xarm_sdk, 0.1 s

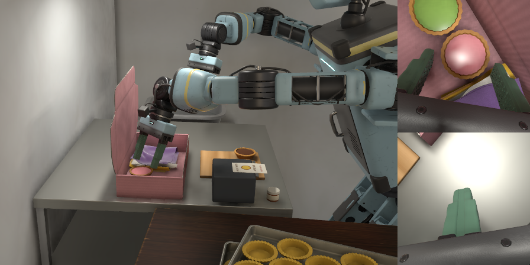R 546 -186 173, 25 34 -91, 82 -57 1, 0. L 679 151 53, 29 29 -91, 70 -71 -1, 72. Base. Camera 509 1333 580, 2 -94 -35, -100 -3 3
right.set_servo_cartesian([546.2, -186.2, 173.2, 179.4, -24.9, 55.3])
right.set_gripper_position(0)
left.set_servo_cartesian([678.9, 151.3, 52.6, -179.7, -24.3, 44.4])
left.set_gripper_position(558)
base.move(0.0, 0.0, 0.0)

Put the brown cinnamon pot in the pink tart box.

right.set_servo_cartesian([546.0, -186.1, 173.7, 179.4, -25.0, 55.3])
left.set_servo_cartesian([672.0, 148.4, 68.3, -179.8, -23.6, 44.5])
base.move(0.1, -0.2, 0.0)
